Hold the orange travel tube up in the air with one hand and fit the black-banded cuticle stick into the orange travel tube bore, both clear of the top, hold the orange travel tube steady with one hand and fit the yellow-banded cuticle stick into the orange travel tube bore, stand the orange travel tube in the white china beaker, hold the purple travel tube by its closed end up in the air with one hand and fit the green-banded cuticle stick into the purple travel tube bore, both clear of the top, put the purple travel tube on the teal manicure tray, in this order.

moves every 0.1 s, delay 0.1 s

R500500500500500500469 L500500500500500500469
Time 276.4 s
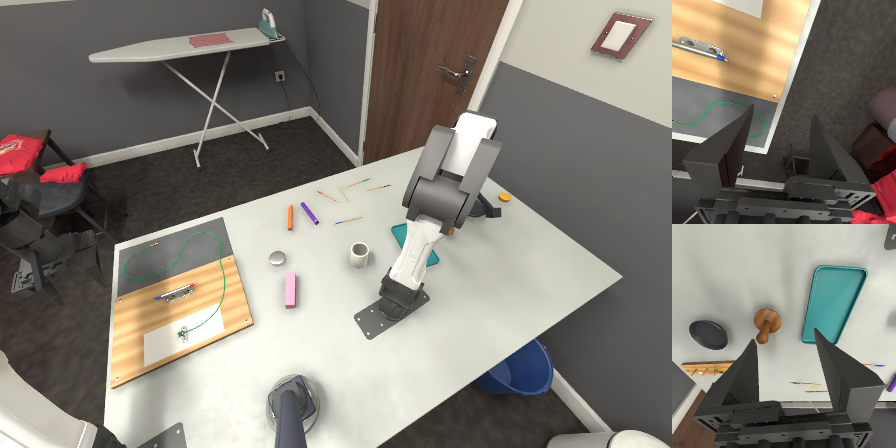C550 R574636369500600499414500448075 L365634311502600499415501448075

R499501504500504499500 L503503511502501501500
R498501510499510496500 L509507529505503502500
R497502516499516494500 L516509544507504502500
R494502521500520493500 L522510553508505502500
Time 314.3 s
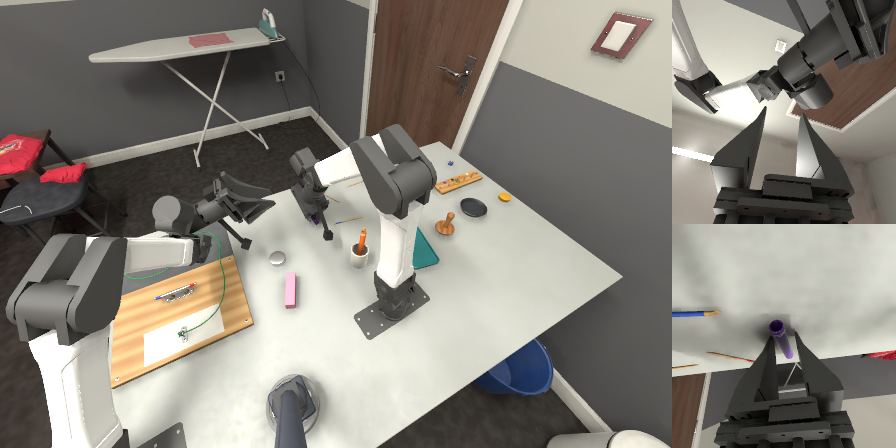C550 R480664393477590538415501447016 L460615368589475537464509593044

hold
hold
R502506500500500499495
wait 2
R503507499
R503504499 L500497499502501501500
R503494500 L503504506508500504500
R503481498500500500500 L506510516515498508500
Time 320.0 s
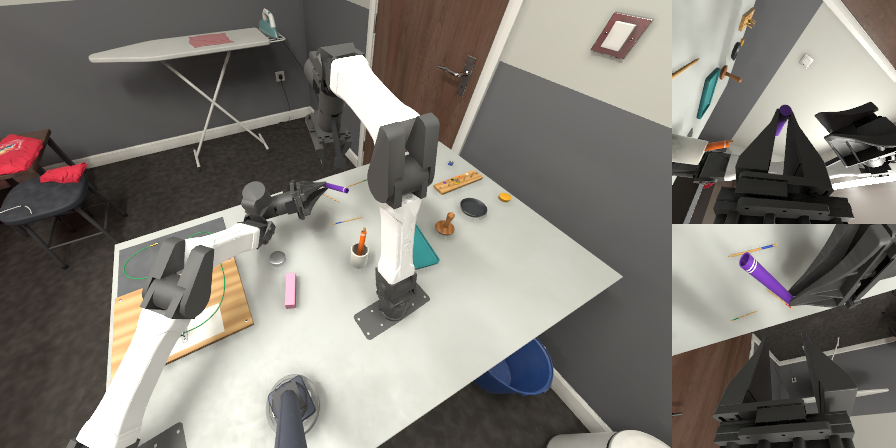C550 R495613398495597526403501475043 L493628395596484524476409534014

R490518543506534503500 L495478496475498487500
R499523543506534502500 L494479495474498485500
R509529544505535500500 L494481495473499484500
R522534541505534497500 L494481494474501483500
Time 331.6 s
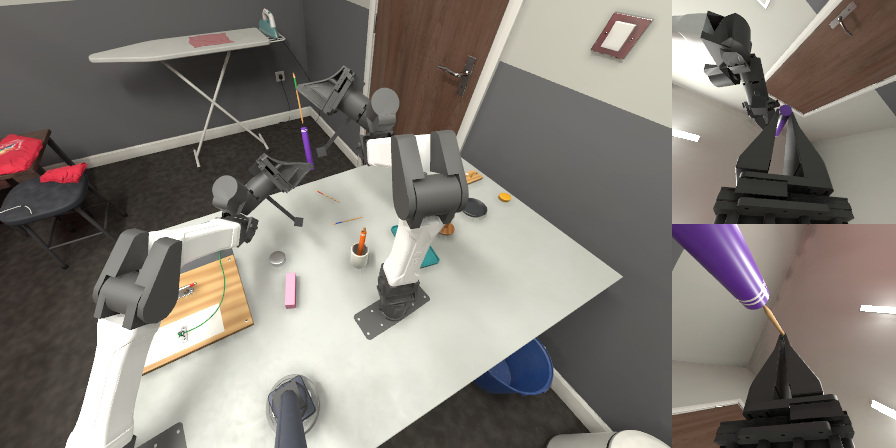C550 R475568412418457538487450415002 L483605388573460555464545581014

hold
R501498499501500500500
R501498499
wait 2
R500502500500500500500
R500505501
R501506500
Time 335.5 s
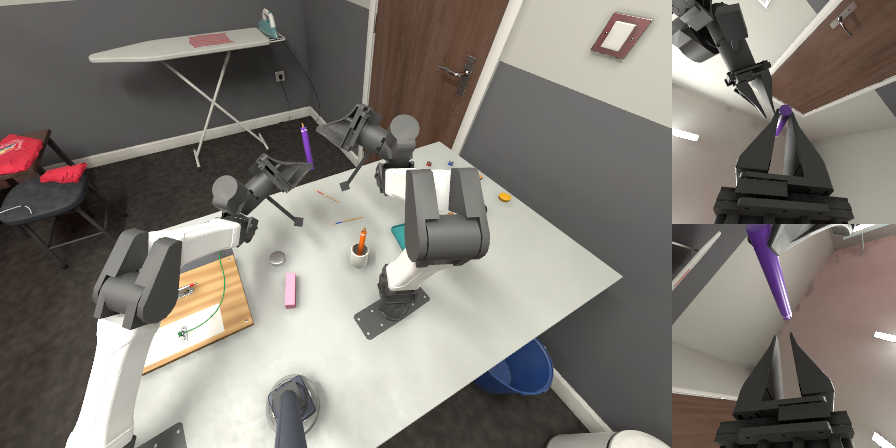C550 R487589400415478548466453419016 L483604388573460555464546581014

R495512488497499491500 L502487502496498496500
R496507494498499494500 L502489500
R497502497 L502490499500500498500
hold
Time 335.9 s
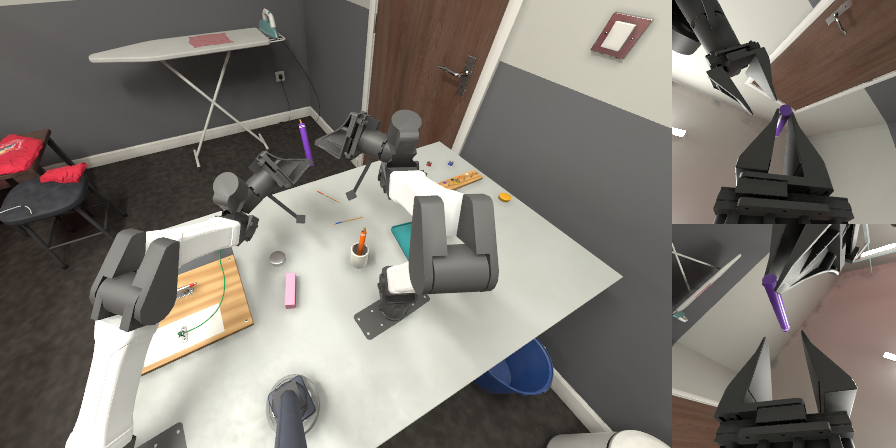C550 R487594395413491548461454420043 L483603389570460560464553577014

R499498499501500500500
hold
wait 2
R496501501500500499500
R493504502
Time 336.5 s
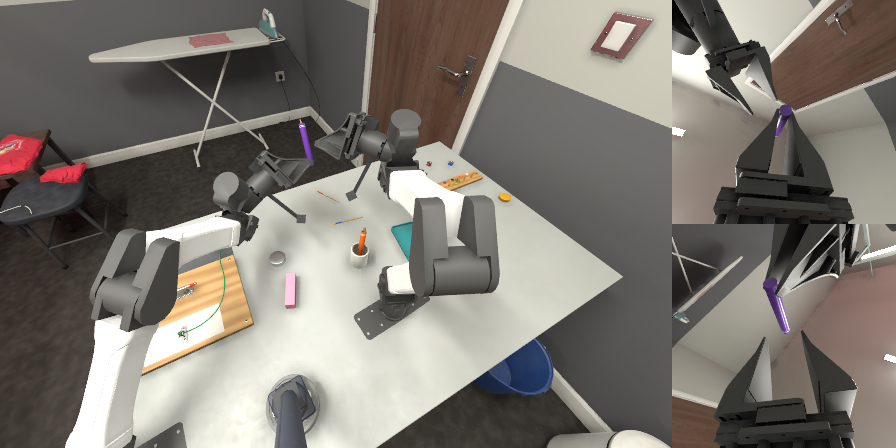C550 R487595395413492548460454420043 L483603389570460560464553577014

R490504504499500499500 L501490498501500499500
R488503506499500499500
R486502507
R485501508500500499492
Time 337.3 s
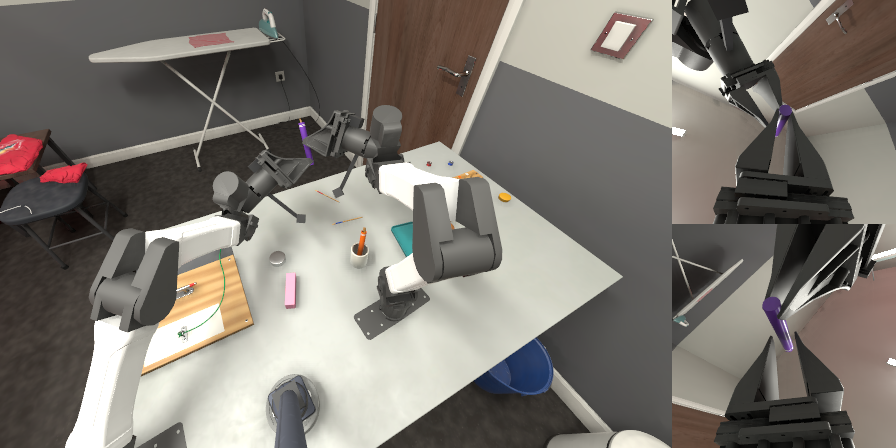C550 R478596398412494548460455420027 L483602389570460560464553577014

hold
R499500502
R499500502500500500482
hold
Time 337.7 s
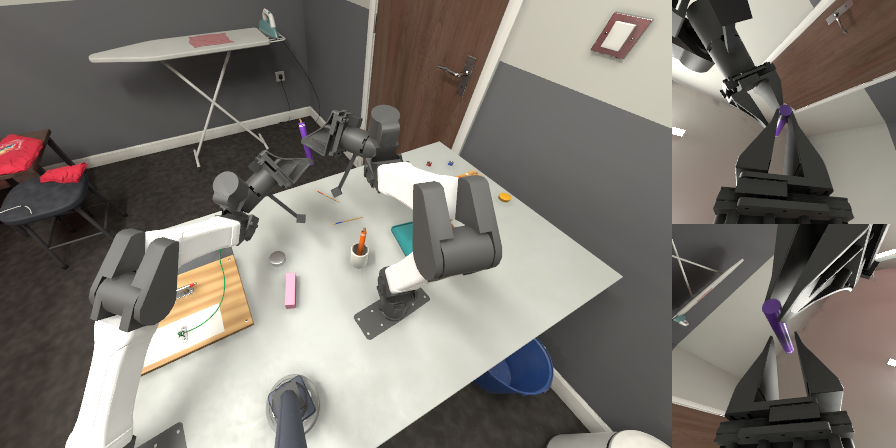C550 R477596399412494548460455420017 L483602389570460560464553577014

hold
hold
R499499502500501499495
hold
hold
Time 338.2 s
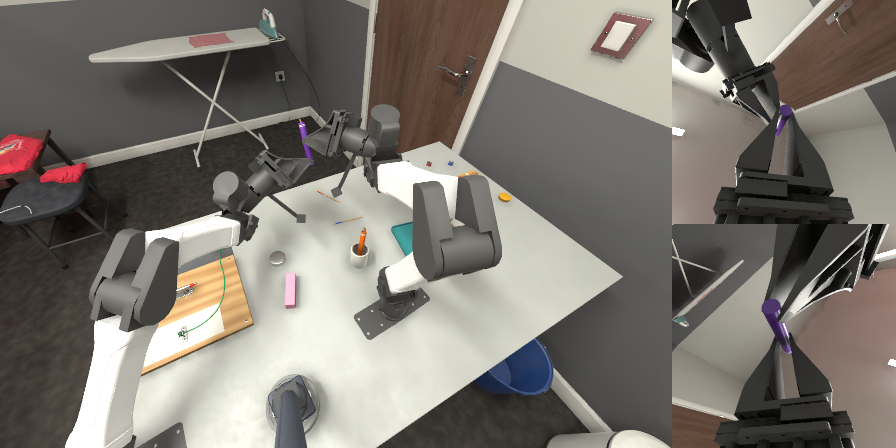C550 R477596399412495547460455421014 L483602390569460560464553577014

hold
L502492498501500499520
R500500501500500500500
hold
hold
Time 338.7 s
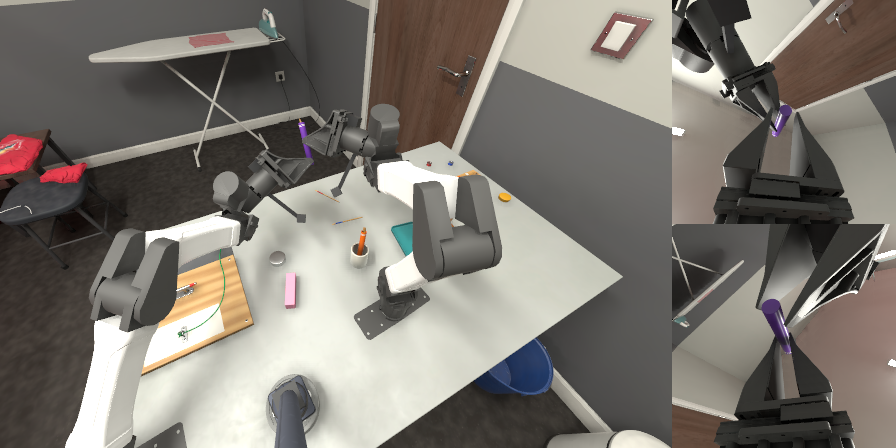C550 R478596399412495548460454421013 L483602390569460560464553576034

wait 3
R502500501500501499500
R517502504500505495500
R534505505499509490500 L500494496501501499510
R549508503498513486500 L491500491
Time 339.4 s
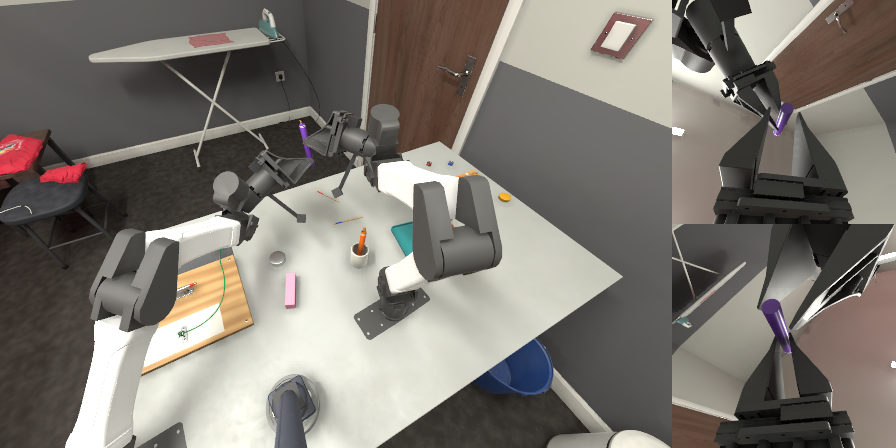C550 R479598399413498549457455422013 L483602390569460560464553577034

R553511497497513484500 L484509484501501500500
R554515489495511483500 L480521482500500501500
R553517483493510483500 L481528484
R551520478491510484500 L485527488500500500500
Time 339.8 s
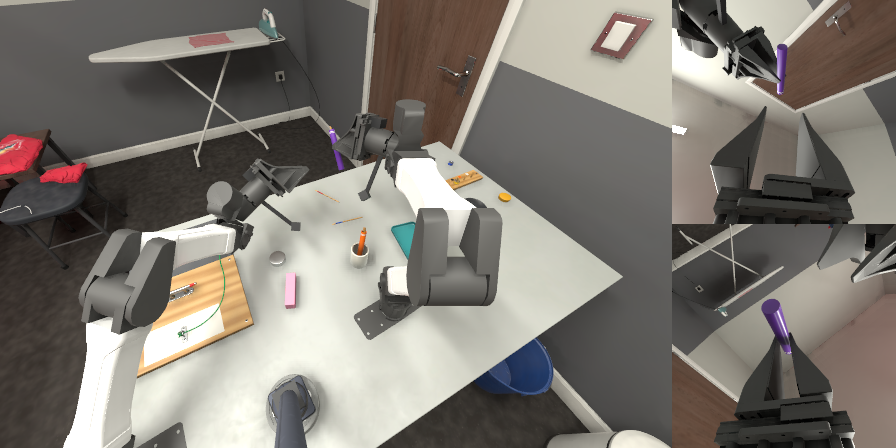C550 R499603399425517564435463434013 L478607385570461560464553577044

R550522473490510484500 L489520490
R548526470489508485500 L494512494500500500500
R547529470488507485500
R544534472486506486500
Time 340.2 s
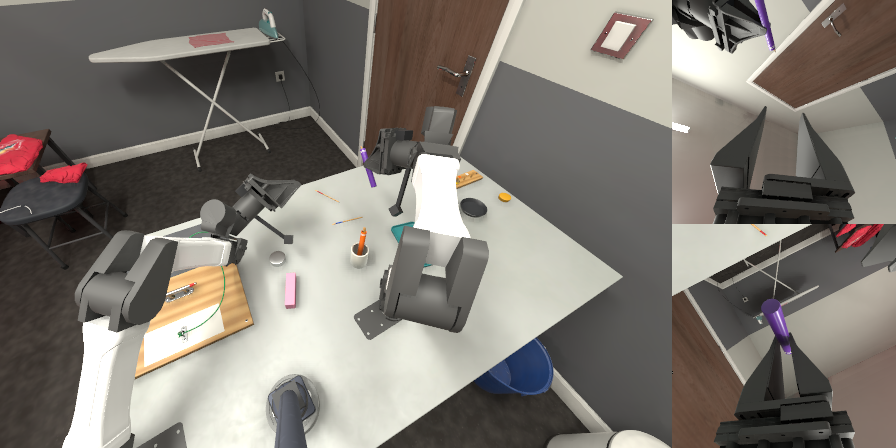C550 R519612390441541569419470449013 L474614381569460560464552577044

R542538474483505486500
R541543478482503487500
R540544480483501487500
R538545482483500488500
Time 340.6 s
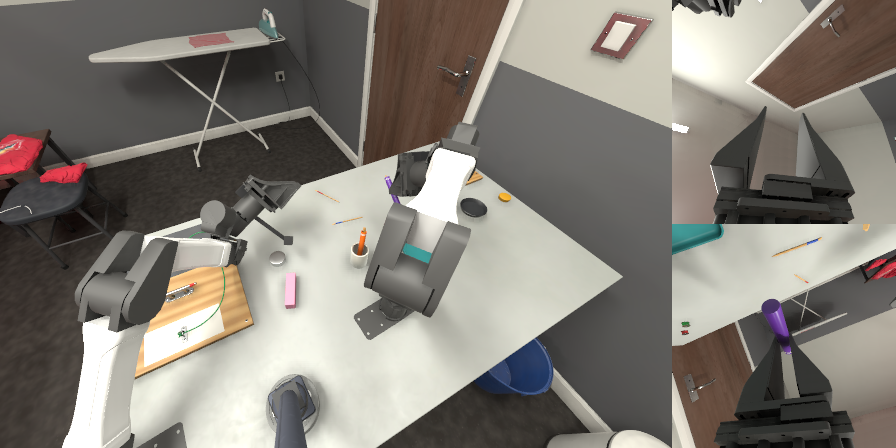C550 R536627380455565562411476461013 L474615381569460560464553577044

R537546480482498488500
R532543478483496490500
R526539478485496492500
R518534483489498495500
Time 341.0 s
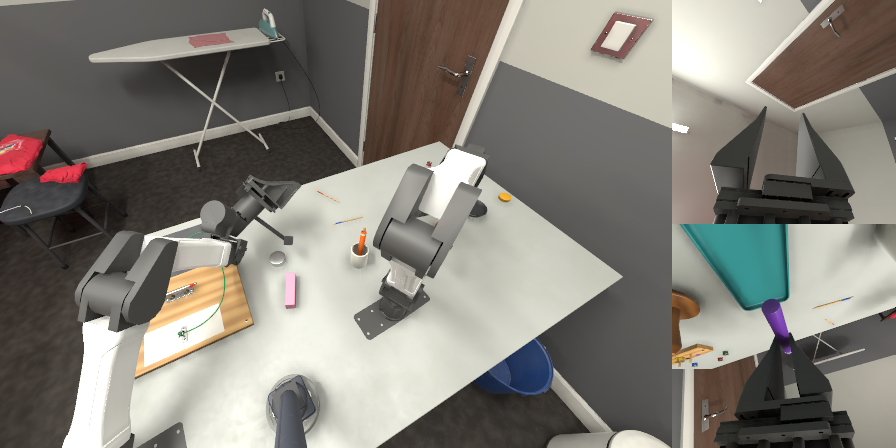C550 R549643373465582544409480464013 L474615381569460560464553577044

R511528490494499497500
R506517495497499498500
R503508498
hold
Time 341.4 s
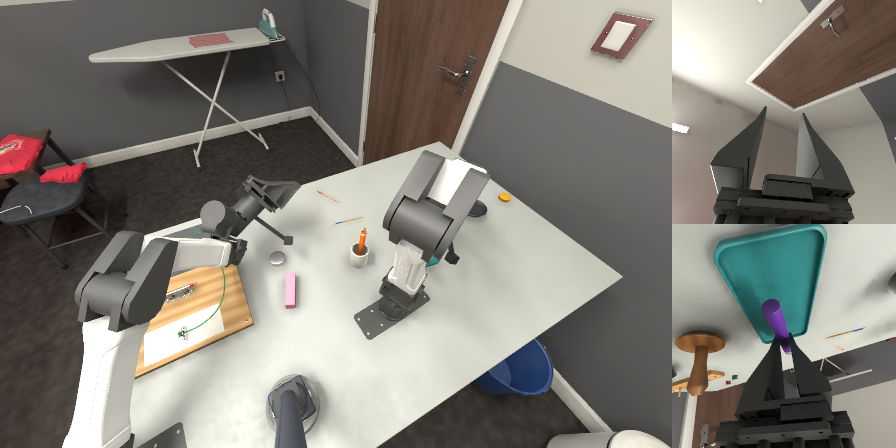C550 R554654368467588534409480464013 L474615381569460560464553577044

hold
hold
R497507500500500501500
R494512501501500502500
R495515501
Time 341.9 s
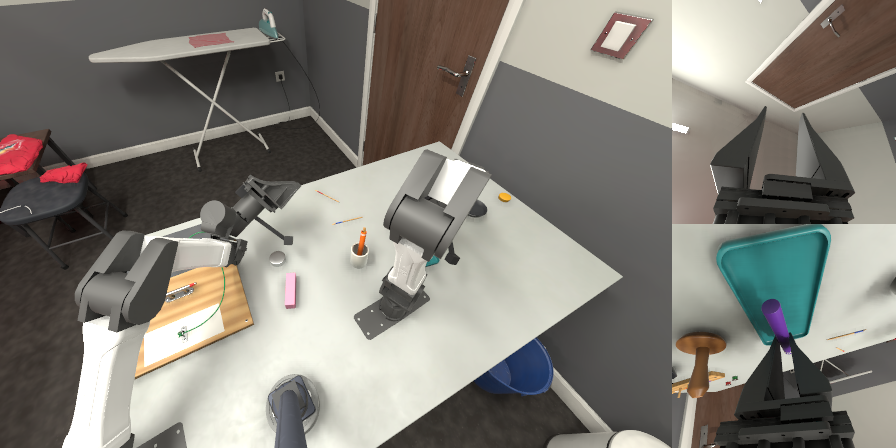C550 R554655368467588534409480463013 L474615381569460560464553577044

R498513501
R499511501
R499509501
R499507500
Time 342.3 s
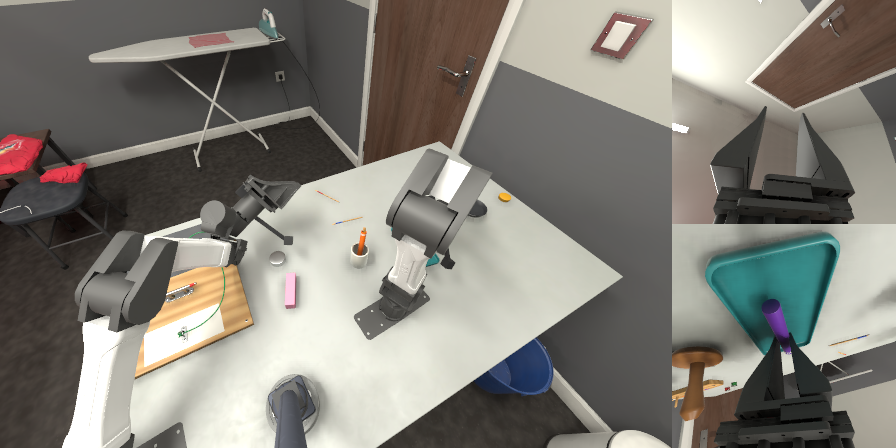C550 R553660368466587535409480463013 L474615381569460560464553577044

R498505500
hold
R499501500500500500515
R499499501
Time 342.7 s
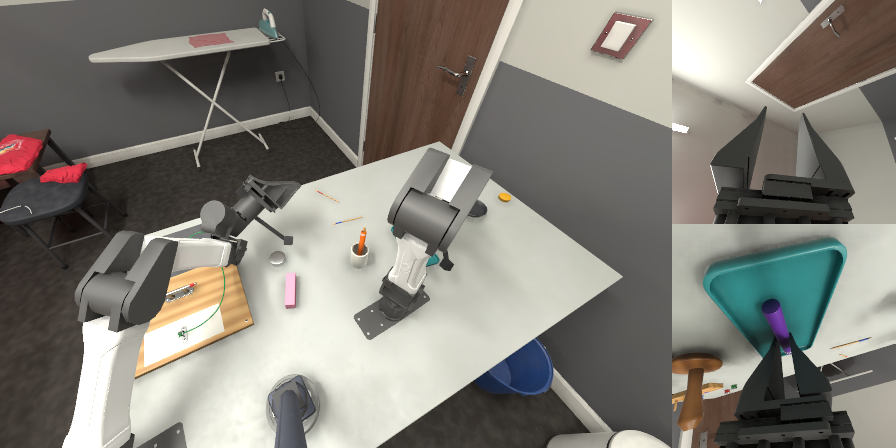C550 R553661368466587535409480463013 L474615381569460560464553577044

R500498501
hold
hold
R500499502
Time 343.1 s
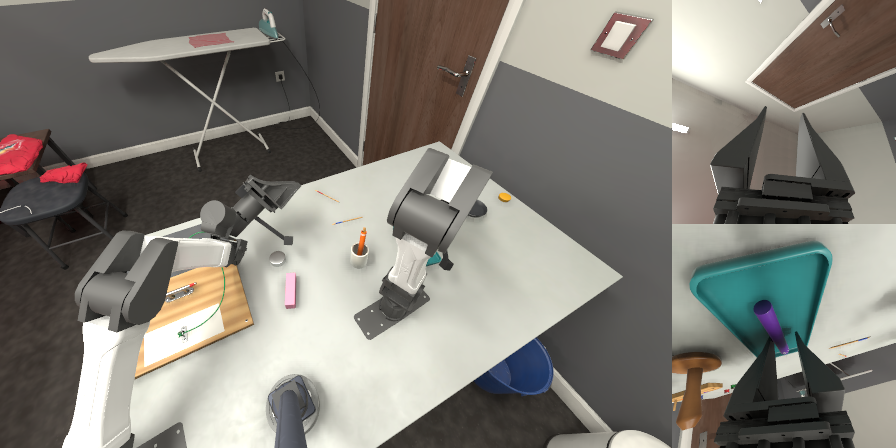C550 R553661368466587535409479464028 L474615381569460560464553577044

hold
hold
hold
hold
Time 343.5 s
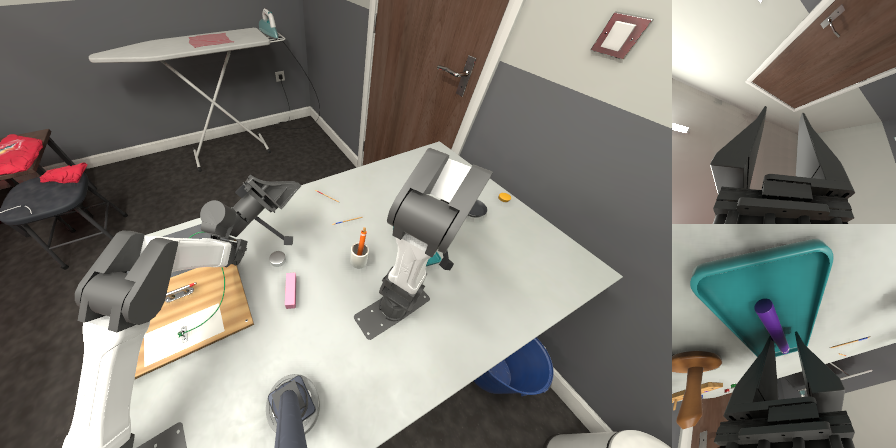C550 R553661369466587535409480463028 L474615381569460560464553577044

R503483500501500500500
R505465500
R503451506500500499500
R497449511499500498515
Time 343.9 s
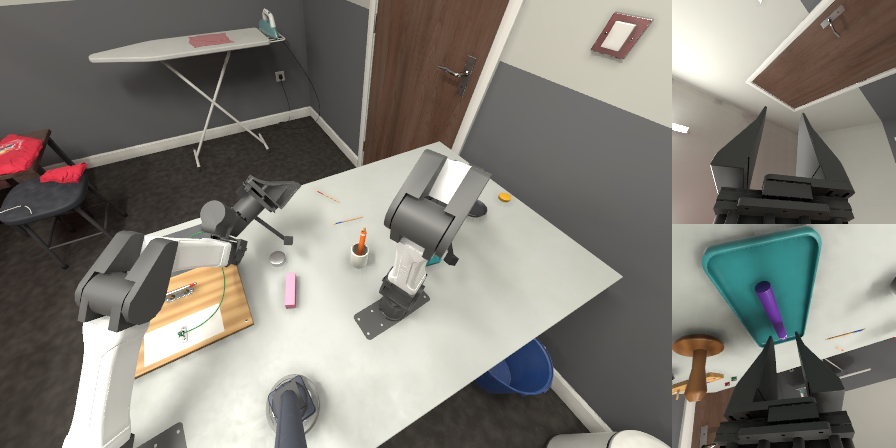C550 R554652369466587535409480463028 L474615381569460560464553577044

R492452515
R488456517499500500500
R487463515 L499505500
R489472510
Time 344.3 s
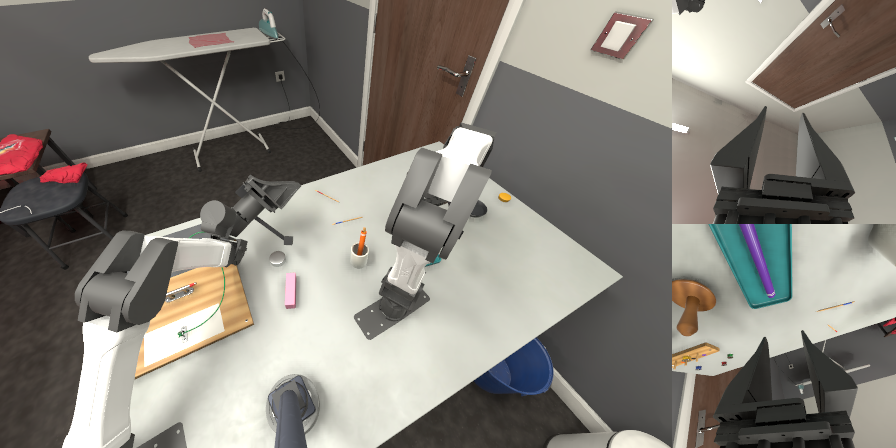C550 R551634375467588534409480463043 L474615381569460560464553577044

R492485505499501499500
R497494502
hold
hold
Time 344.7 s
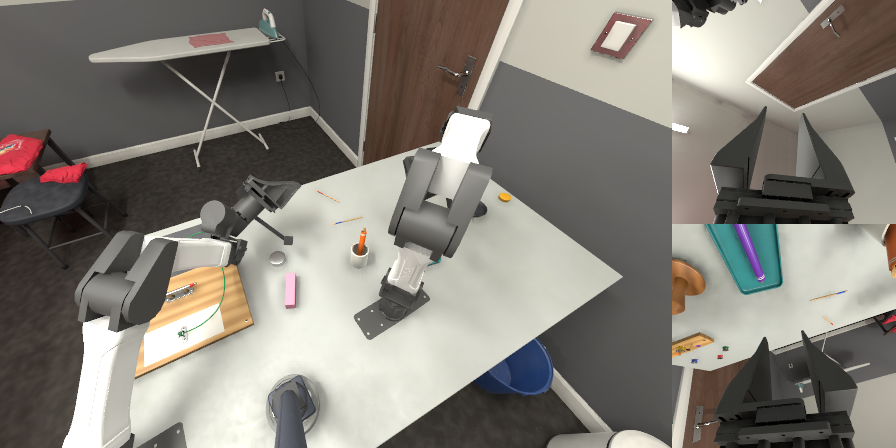C550 R548629377468588534409481464043 L474615381569460560464553577044

hold
hold
hold
hold
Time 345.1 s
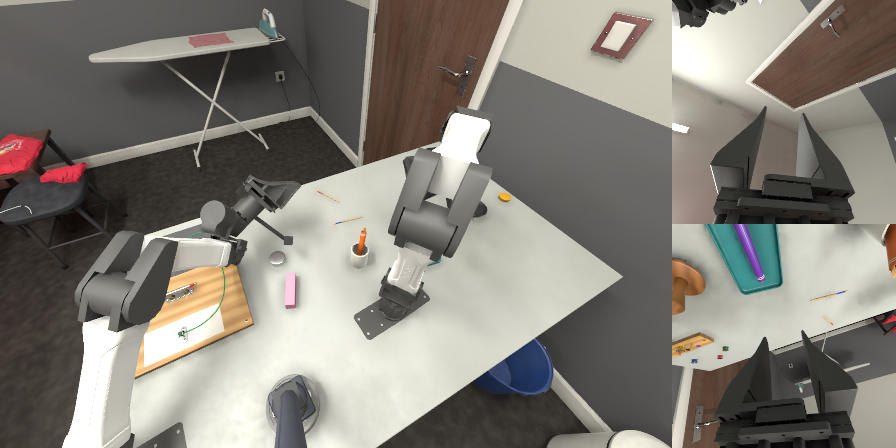C550 R548629377468588534409481464043 L474615381569460560464553577044

hold
hold
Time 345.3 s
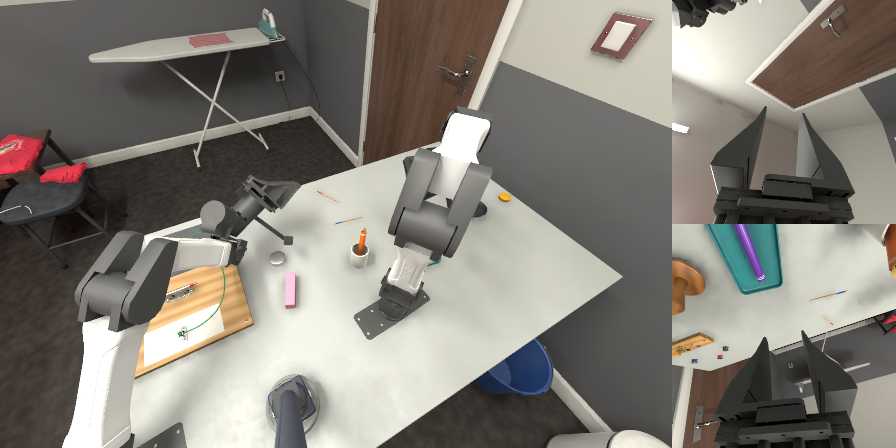C550 R548629377468588534409481464043 L474615381569460560464553577044

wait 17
R500499500500500500500
hold
hold
R500499501
done
